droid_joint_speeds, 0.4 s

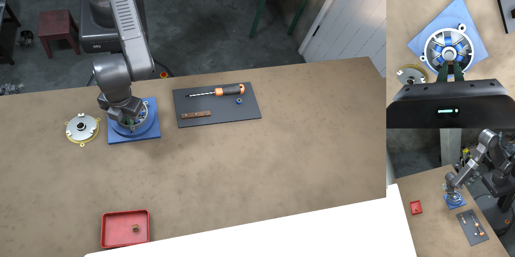R joints -11 44 87 0 49 -139, 568 32 46, 0 0 -100, 50 87 0, 14. Torso joints 420. Base. Camera 986 120 750, -46 13 -88, 18 98 6

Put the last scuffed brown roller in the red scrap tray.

[0.00, -0.05, -0.01, 0.00, 0.06, 0.00, 0.92, 0.000, 0.000, 0.000, 0.000]
